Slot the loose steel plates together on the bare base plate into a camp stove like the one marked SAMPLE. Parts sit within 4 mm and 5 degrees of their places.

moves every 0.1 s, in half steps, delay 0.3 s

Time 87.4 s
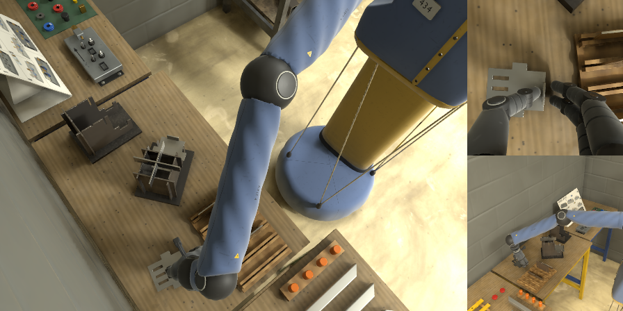C565 R486789291490597524588497548017t500480676i515520678m485519678e530657364

Rt500497502
Rt500496502
Rt500495502
Rt500500502i500496500m500497501
Rt500502502i500495500m500496501
Rt500502501i500495500m500496500
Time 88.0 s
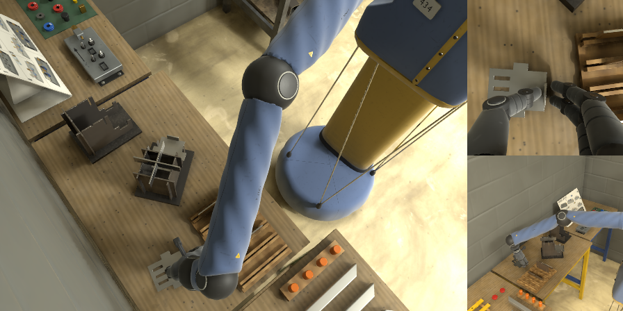C565 R485789291489597523588499548016t500481675i515520678m485519678e531658364

Rt500503501i500495500m500494500
Rt500504501i500495500m500494500
Ri500495500m500495500
R512514508t500504501i500499500m500494500
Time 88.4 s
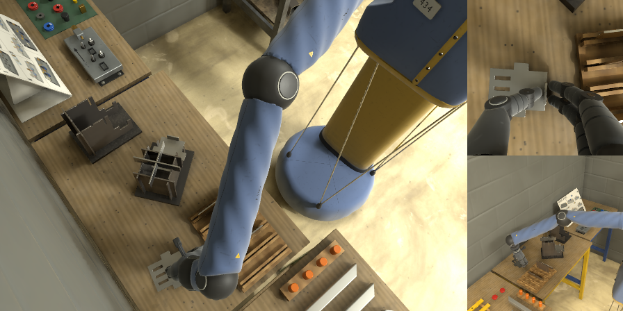C565 R485789291489597523588499547010t500483676i515515678m485516678e531658364

R512516508t500505499m500499499
Rt500506499
Rt500507499
hold
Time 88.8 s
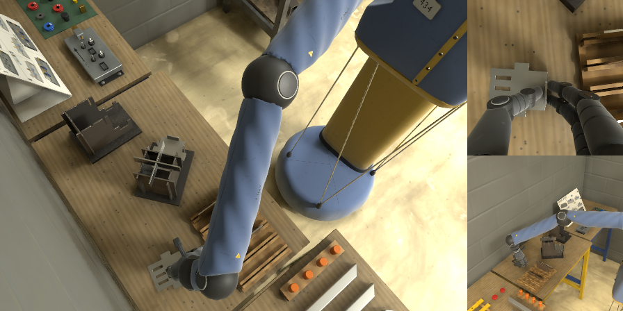C565 R485789291489597523588499548006t500484677i515513679m485512679e530657364

hold
Rt500506499
Rt500506498i500495498m500496498
Rt500515493i500488495m500489495
Rt500523489i500482492m500482493
Rt500523488i500481491m500482492
hold
Ri500483492
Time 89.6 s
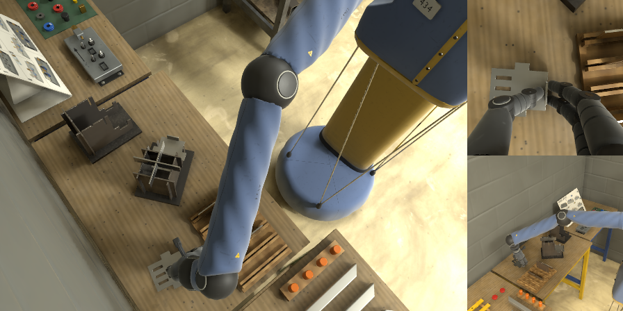C565 R485789291488597523588499548002t500488676i515512678m485512678e530657364

R512506508500498500500
R512500508497498505500
R509490509495500511500
R507480508492500516500
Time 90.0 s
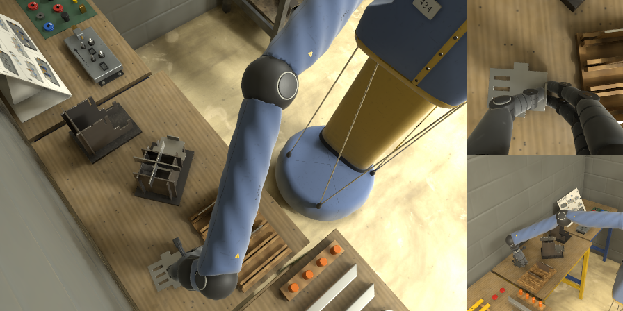C565 R485789291489597523588499548000t500490675i515510677m485510677e531658364

R506464505490500517500t500519491i500485494m500486494e459470529
R507454503490500517500t500521489i500484493m500484493e465472527
R505456503e483478516
R505464498498500504500t500523488
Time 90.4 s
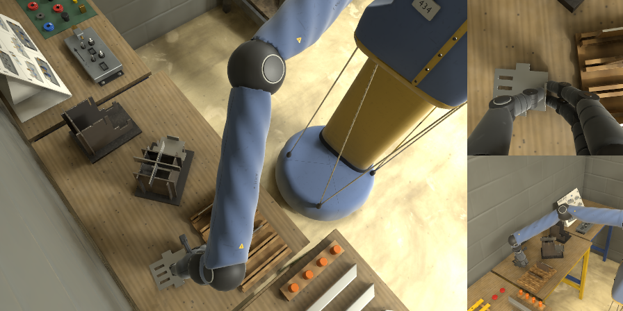C565 R486788292480596519587509548000t500489675i515510677m485510677e523651369

R504480500
R504492500
R502496501499500502500
hold
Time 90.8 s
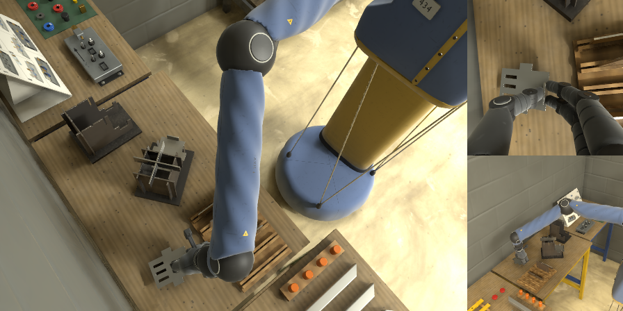C565 R487780292474595515587516548000t500488676i515510677m485510677e517644374

hold
R504480502
R504464502
R502444501
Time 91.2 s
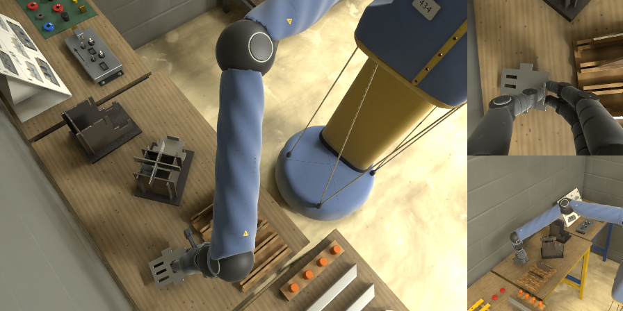C565 R487780292474595515587516548000t500488676i515510677m485510677e517644374

R503428504
R499406511
R496392518499498502500e483430521
R492390530e479424530
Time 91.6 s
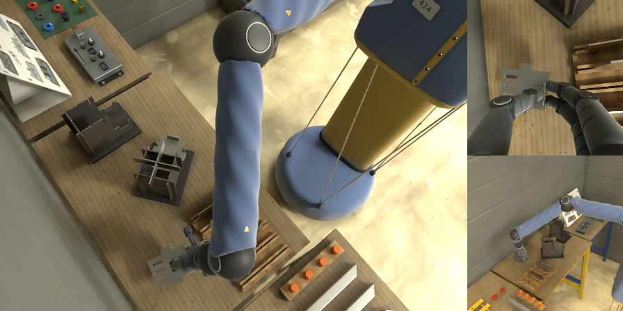C565 R487772292474595515586516548000t500488676i515510677m485510677e515639375

R490394540501498503500
R483404554502496501500
R479414567500496500500
R473432584499496502500
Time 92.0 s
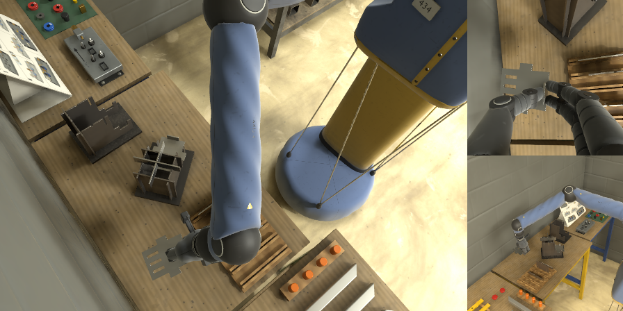C565 R485751297473595514586517549000t500488676i515510677m485510677e510623382

R468448593499496502500e450456585
R467466600500496500500e452468586
R467478602502496501500e455474589
R467490606501494503500t500523487i500486494m500485493e454484595
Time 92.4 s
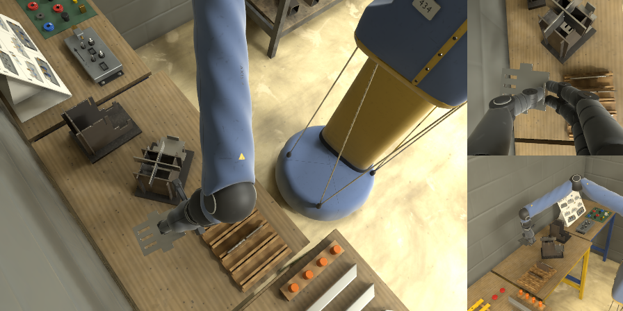C565 R480736312471595512584519551000t500488676i515510677m485510677e501609397

R467494606499494502500e456490596
R465496605499494502500e459494598
R465496605499494502500e464496598
R467496606499494502500e467498600
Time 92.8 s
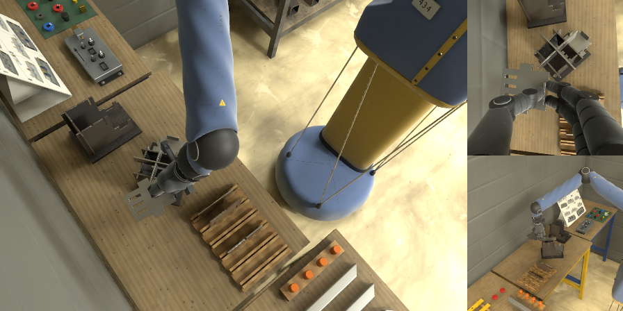C565 R472732334470595511581519555000t500488676i515510677m485510677e490602418

R466494603499496502500e470500603
R468496604499496502500e475502603
R468494604499494502500e479504608
R466494603499494502500e482506611
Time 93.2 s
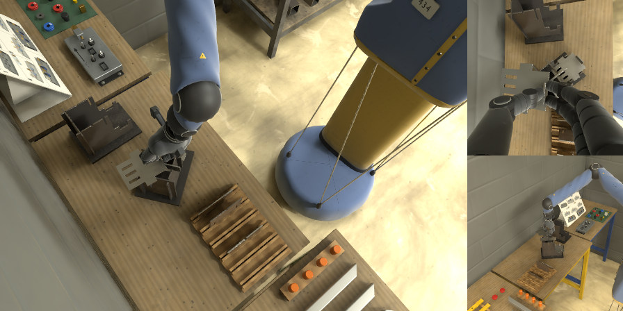C565 R464732356469595508579521558000t500488676i515510677m485510677e483599440

R465496605501494503500e486510613
R466494603500494504500e490510613
R468496604498496504500e495514615
R467498602499496502500e499518617
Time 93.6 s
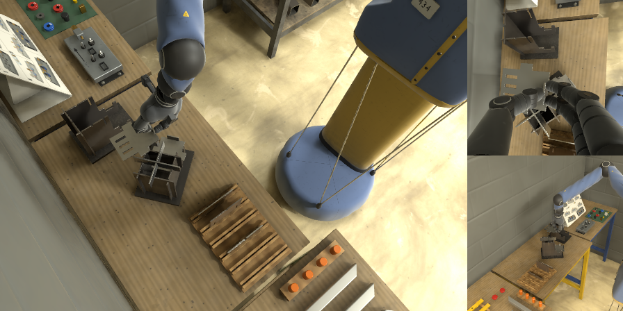C565 R456732378468595506576522561000t500488676i515510677m485510677e478599464

R468508604499496502500e503528614
R467520600499496502500e505532609
R469534596499496502500e506548603
R473550583498496504500e503578599
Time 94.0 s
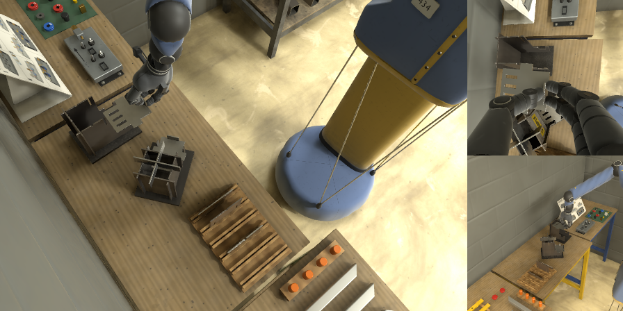C565 R448733400467594505573523564000t500488676i515510677m485510677e477601489

R480566570e501602589
R485580555499498502500e501590563
R487586540499498502500e500562531
R496576522t500524486m500485494e499548515
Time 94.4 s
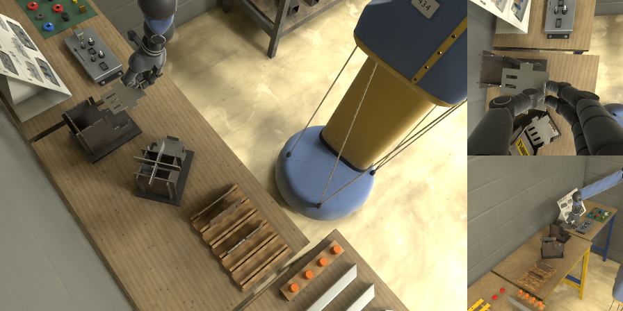C565 R441743419466594503571524566000t500489676i515510677m485510677e478611511

R502558510e499552515
R504538502e499544511
R504526502e500534509
R504514500e502526510
